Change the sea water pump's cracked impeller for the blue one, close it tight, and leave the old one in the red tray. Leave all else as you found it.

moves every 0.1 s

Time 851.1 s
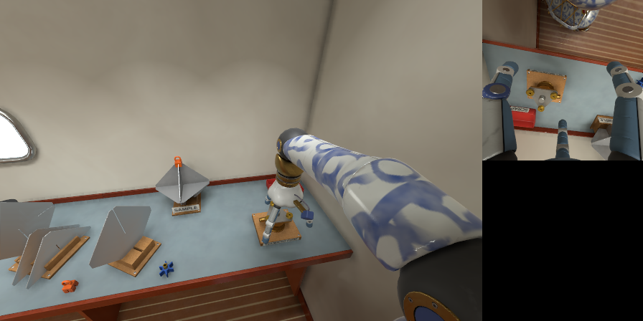C533 R527609340499600500401499515142t500418647i571541647m429541647e540538260

hold
B503502500
B512505500
B523510500
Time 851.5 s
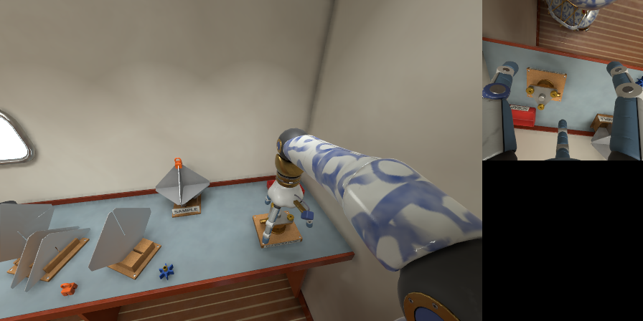C533 R527609340499600500401499515142t500418647i571541647m429541647e541538259

B531515499
B536518499
B538518499
B536517500
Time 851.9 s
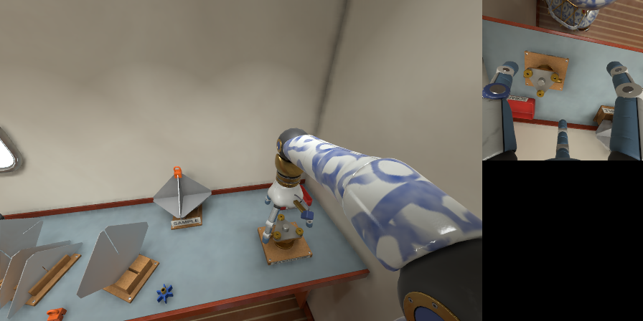C533 R527609340499600500401499515142t500418647i571541647m429541647e541538258

B530514500
B521510500
B510505500
hold
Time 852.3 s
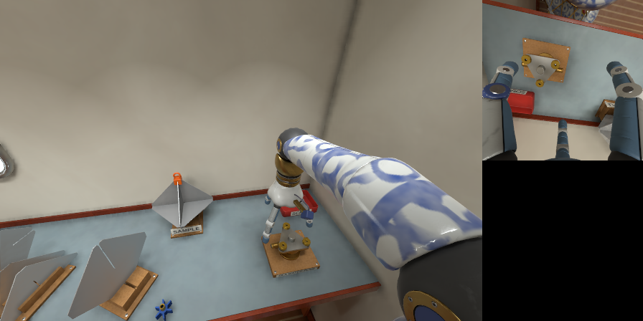C533 R527609340499600500401499515142t500418647i571541647m429541647e540537260

hold
hold
hold
hold
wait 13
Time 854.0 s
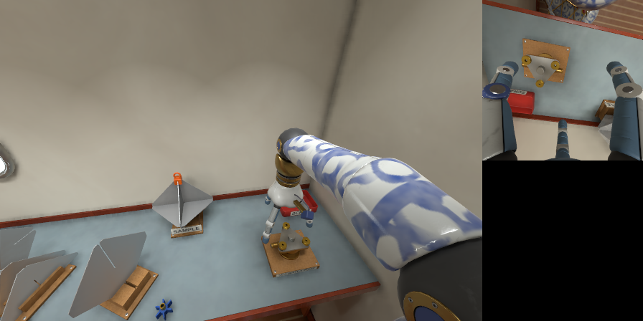C533 R527609340499600500401499515142t500418647i571541647m429541647e540538260

Re496500499
hold
hold
Re496500499
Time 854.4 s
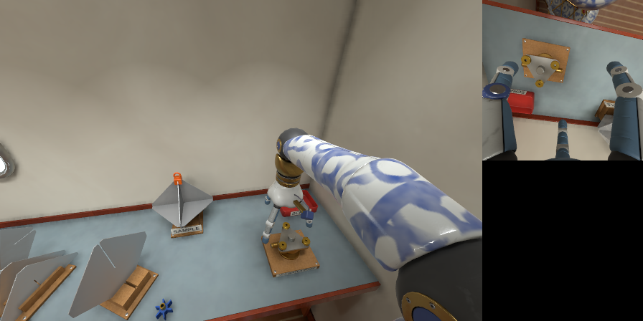C533 R527609340499600500401499515142t500418647i571541647m429541647e540538260

hold
Re495500499
Re494500499
R500500500500506499500t500504500i497498500m503498500
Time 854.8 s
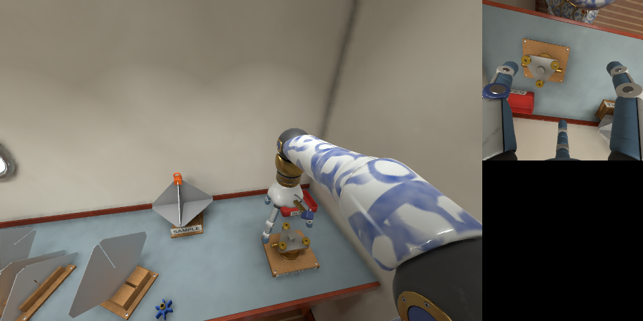C533 R527609340499600500401499515142t500418647i571541647m429541647e539538260

R502503500500526499500t500509500i492495500m508495500
R503507500500546499500t500512500i490494500m510494500
R504509500501552500500t500510500i491495500m509495500
R504509500501552500500t500507500i491495500m509495500
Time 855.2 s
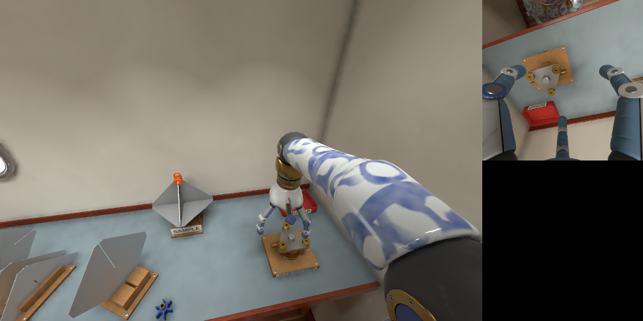C533 R528612340499600500418500557126t500429647i561535647m439535647e538538260

R504508500500553500500t500505500i491495500m509495500e494500501
R503508501500553500500t500505500i491495500m509495500e491501501
R502509500500552500500t500506500i491495500m509495500
R503509500500552500500t500507500i491495500m509495500
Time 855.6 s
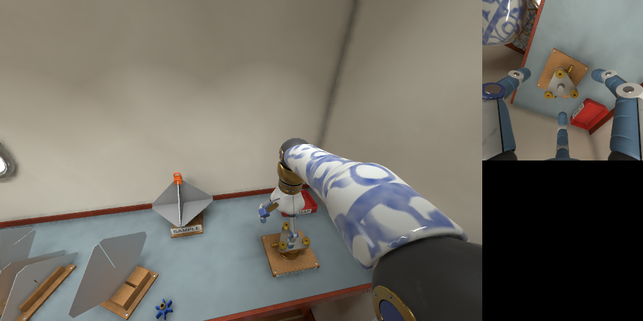C533 R530615340499600500485500599105t500437647i551529647m449529647e535538261

R503509500500552500500t500508500i491495500m509495500
R503509500500552500500t500508500i490494500m510494500e491500501
R503508500501552500500t500508500i490494500m510494500e487501501
R503508500501552500500t500508500i490494500m510494500
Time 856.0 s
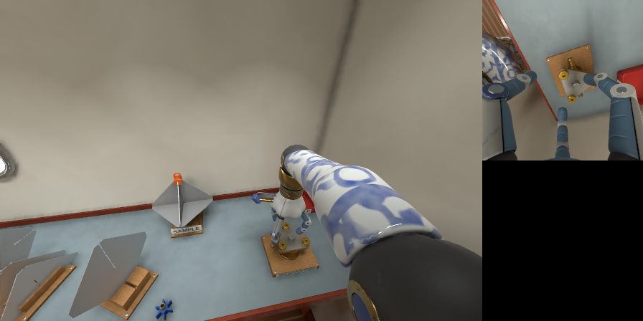C533 R531620340499600500568501574078t500448647i538522647m462522647e530538261

R502509500500552500500t500508500i489494500m511494500
R502509500500552500500t500511500i489494500m511494500
R502509500500552499500t500512499i495497499m505497499
R502508500500552500500t500513499i495497499m505497499
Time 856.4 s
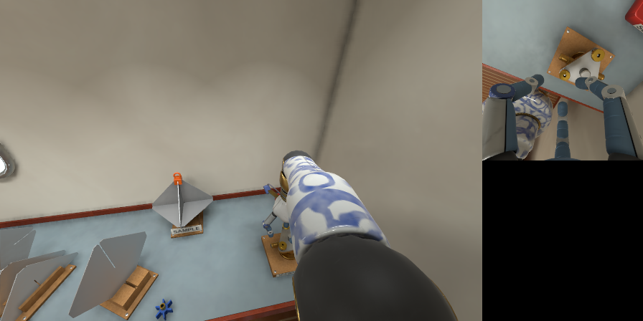C533 R532624340499600499600501503052t500460647i527515647m473515647e519541263

R502509500501552500500t500513500
R502509500501552500500t500505499i491494497m510495497
R502508500500552500500t500499500i500500501m500500501
R502509500500552500500t500501500i500500501m500500501
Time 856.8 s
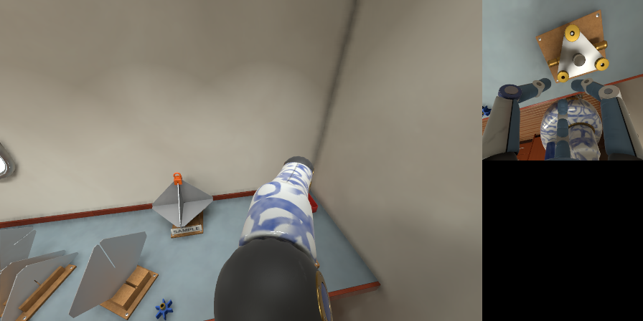C533 R533628341499600500572501431037t500470646i521512645m479512645e504548267

R501509499500552500500t500516495i485492493m514491493
R501509499500549500500t500502500i501501500m499500500e466527515
R501510500500540499500t500499501e471527515
R500509500500529499500e481519511
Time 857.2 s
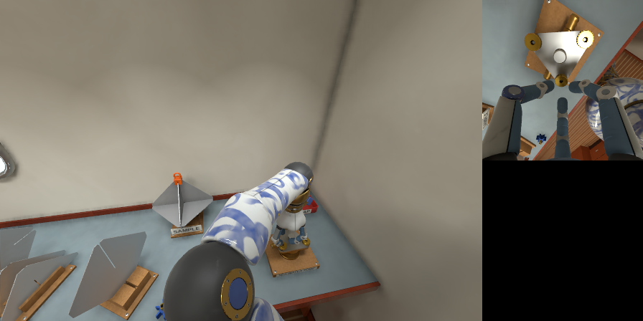C533 R533632341499600500515500401026t500476645i517510644m483510644e489559273

R501505500500515500500e492509506
hold
R500500500
hold
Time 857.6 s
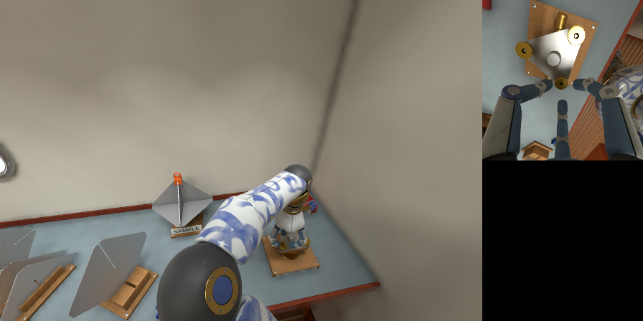C533 R533634341499600500495500400038t500473646i523514646m477513646e487561274

R500502500t500503500i497498500m503499500
R499509501t500504500i496498500m504498500
R498515502500500499500t500504500i496498500m504498500
R499515501t500504500i496498500m504498500
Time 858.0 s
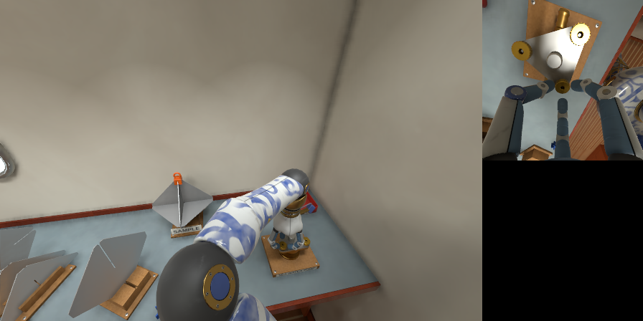C533 R533639341500600500495500400030t500477646i520512646m480511646e487562275

R500511500t500504500i496498500m504498500
R500507500t500504500i496497500m504498500
R500504500t500504500i496497500m504498500
Rt500499500i501500500m502499500
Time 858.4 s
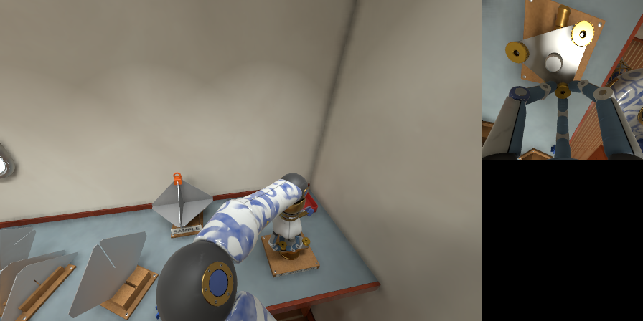C533 R533642341500600500495500400023t500481647i517510647m484510647e486563276

R500501500t500506497i492495496m508495496
Rt500515492i481489488m518489488
Rt500519490i476486484m523487484
Rt500515493i480489489m519489489
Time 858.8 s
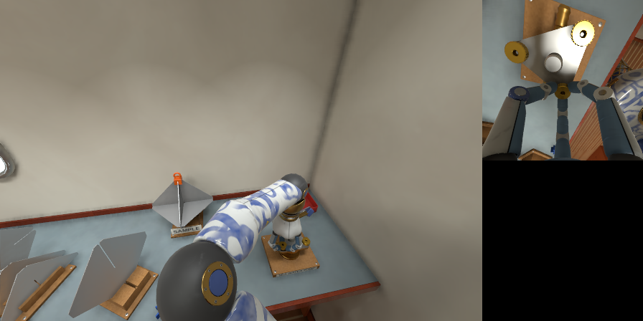C533 R532642341500600500495500400020t500482645i516509646m485508645e486563276

R500499500500493500500i481489489
R500499500500473500500
R500500500499455500500
R500500500499447500500t500515493i480488488m520489488
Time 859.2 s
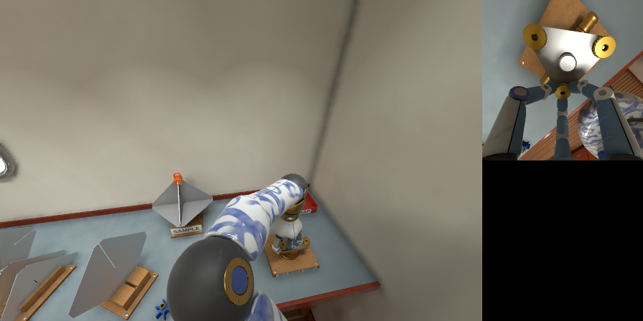C533 R532642341500600500532500405020t500482646i515509646m485508646e491558274

R500500500499446500500t500518491i478486486m523488486
R500500500499446500500t500520490i475485483m525486483
R500500500499446500500t500521488i474484481m527485481
R500500500500447501500e528484495
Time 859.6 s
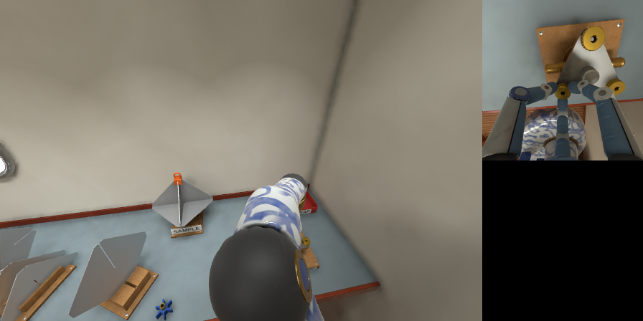C533 R533642341500600500595500469019t500483645i515510646m485509646e503549271

R500500500500447501500t500520489
R499501500499446500500
R499500501499446500500
R499500501499446500500
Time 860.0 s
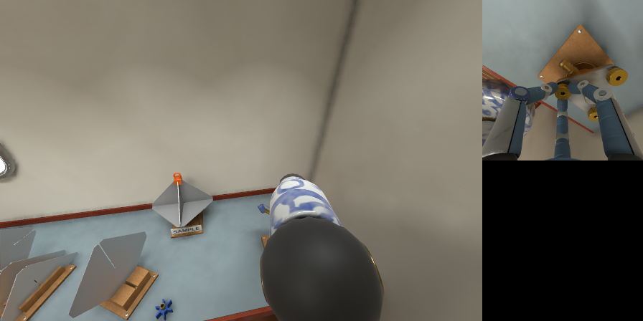C533 R533642341500600500592500539019t500483645i514510645m485508646e515543270

R499501501500446500500
R499501501500447500500i475483482m528486481e515496499
R499500500499447500500
R499501501499446500500
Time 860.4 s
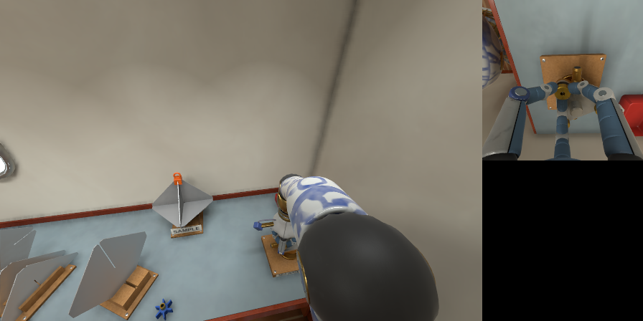C533 R533641341501600500535499594019t500483645i514510645m484508646e524541269

R499501501499446500500i476483483
R499501500499447500500
R499501501499447500500
R499501501499447500500e503500501
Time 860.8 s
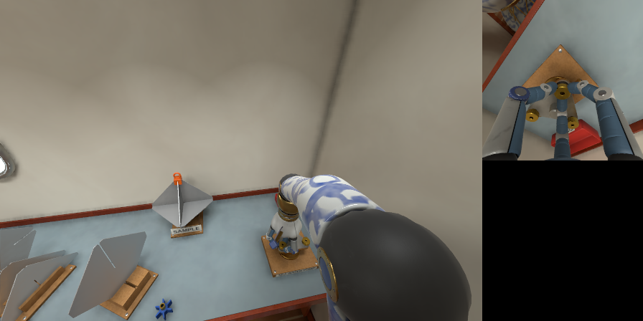C533 R533641341500600500455500589019t500482645i514509645m485508646e528540270

R499501500499447500500
R499501500499446500500
R499501500499446500500
R499501500499446500500
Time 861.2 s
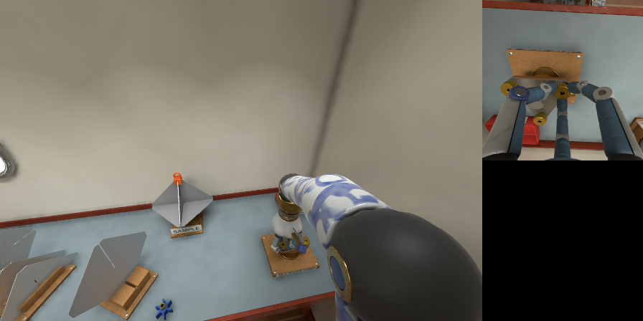C533 R533641341500600500402500518019t500482646i515508645m485508646e531540269

R499501500499447500500
R499501500499447500500
R499501500499447500500
R499501500499447500500e499500501
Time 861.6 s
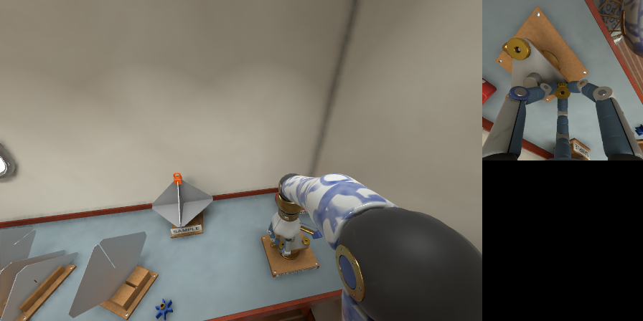C533 R533641341500600500419501441019t500482646i516508645m486508645e533540270

R499501500499446500500
R499501501499446500500
R499501501499452500500
R499501501500469501500
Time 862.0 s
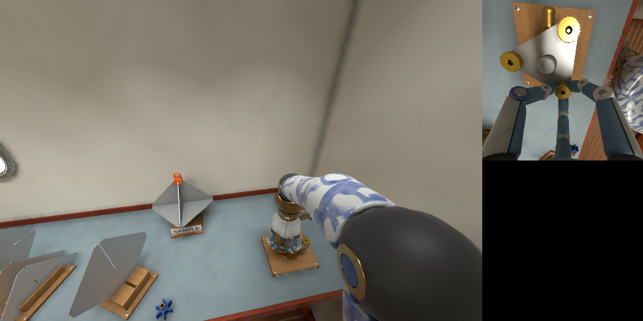C533 R533641341501600500475500403019t500482645i517508646m487509645e533540270

R499502500500484501500
R499502500499490500500m524485482e511500502
R499502500499492500500e518500503
R499502501500492501500i471486482m523484483e519500503
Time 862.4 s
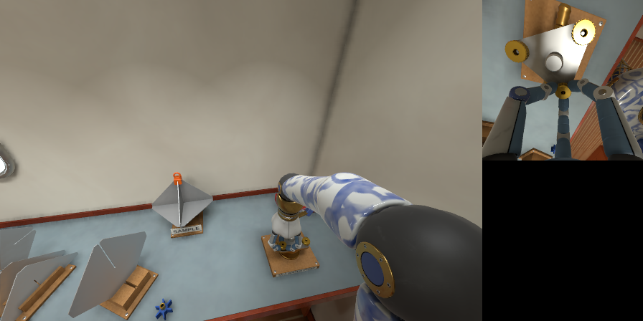C533 R533641341501600500496500400019t500483645i517508646m488510645e538539270

R499502501500492501500e519500504
R499503500500492501500e521501504
R499502501500492501500e522502504
R499502501499492501500e522503505
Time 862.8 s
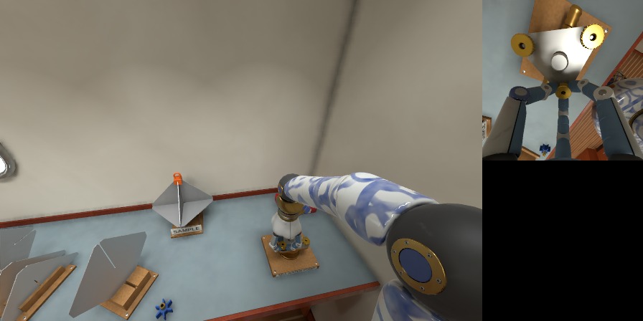C533 R533641341501600500510500400019t500483645i517509646m487509645e546540271

R498502501499491501500e522504505
R498502501500491501500e522504505
R498502501500493501500e519503504
Ri471486481m523483483
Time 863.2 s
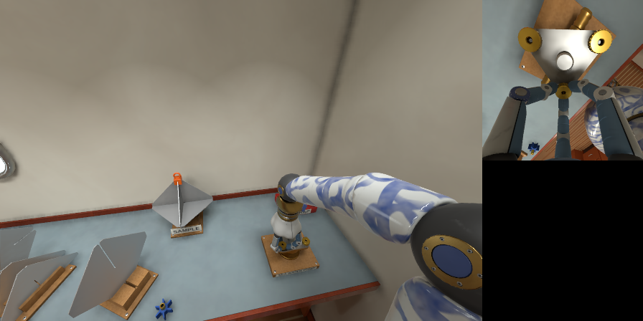C533 R533641341501600500522500402019t500483645i517509646m487509645e554541273

hold
hold
R498501501t500512494i482490490m515489491
R498499501500502501500t500502499i497498499m503498499e506502501
R498497501500508501500t500499500i501500500m499500500e506501499
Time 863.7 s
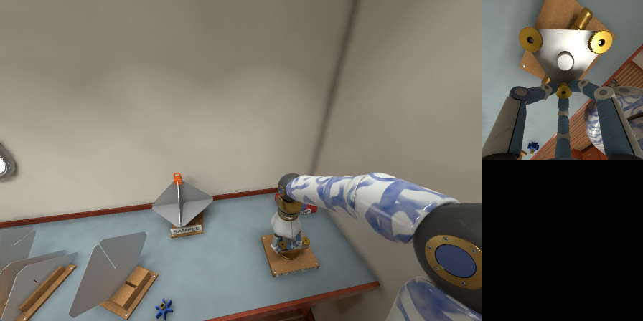C533 R533641341501600500521500402021t500483645i518510647m487510646e555541273

R499495501500518501500t500498500m499500500
R499496500500533501500t500498500i500500499m498500499
R500498499500546501500t500497500i500501499
R500500499500551500500t500497500i500502499m497501500
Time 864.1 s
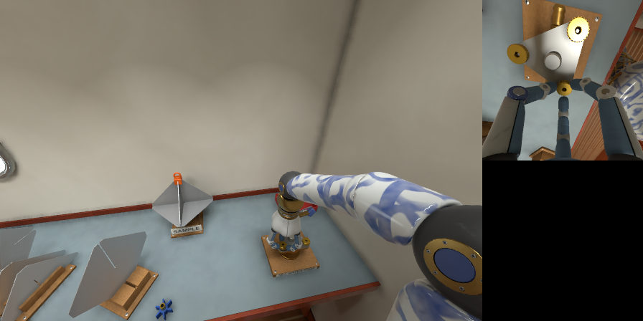C533 R533639341500600500476500403025t500480645i521511647m485511645e553540271

R500500500500551500500
R500500500500551500500m497502500
R500500500500552500500t500498501m497501501
R500500500500552500500t500497501m497501501
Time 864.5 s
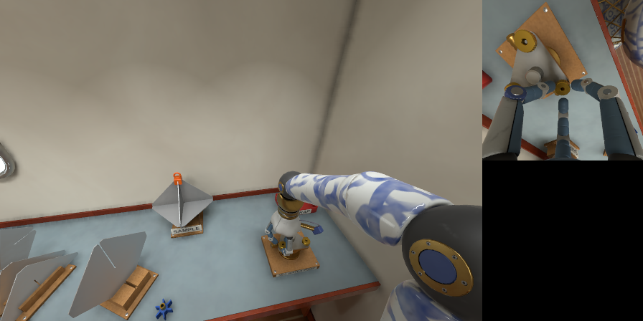C533 R532639341500600500414500448030t500478646i521512646m482512646e550540271

R500500500500551500500m497500501
R500500500500551500500
R500500500500552500500
R500500500501552500500
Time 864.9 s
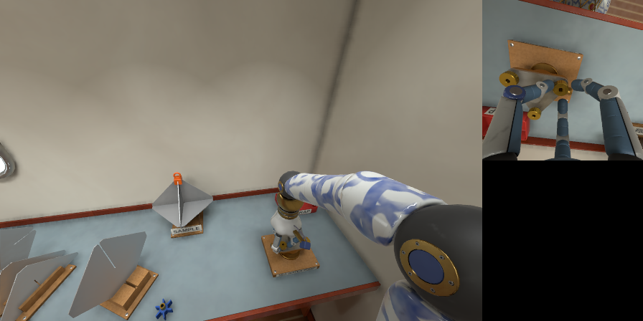C533 R532639341500600500403500524033t500476646i521512646m479512647e548540271

R500499500501551500500
R500499500500551500500
R501500500500552501500
R501500500500552500500
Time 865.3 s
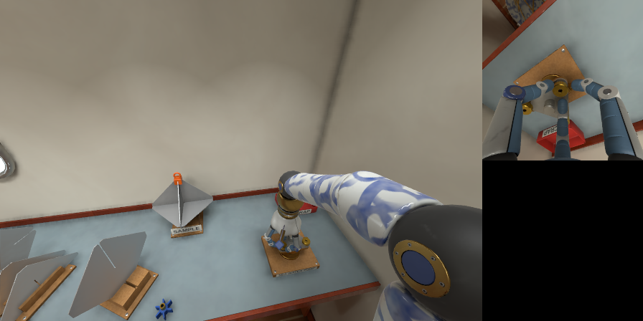C533 R532639341500600500440500580033t500476646i521512646m479512647e546539270

R500500499500551500500
R500500500501551500500
R500500500501551500500
R500500500500551500500
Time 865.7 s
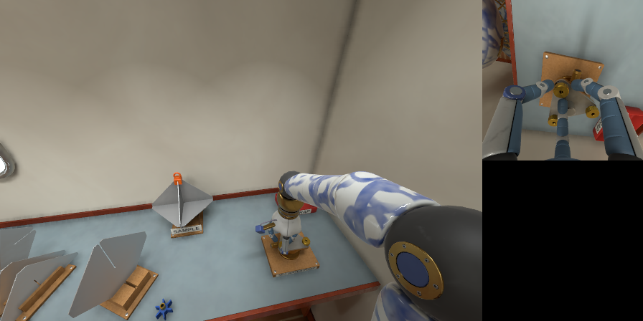C533 R532639341500600500523500597033t500476646i521512646m479512647e545539270

R500500500500552500500
R500500500501552500500
R500500500501551500500
R500500500500551500500
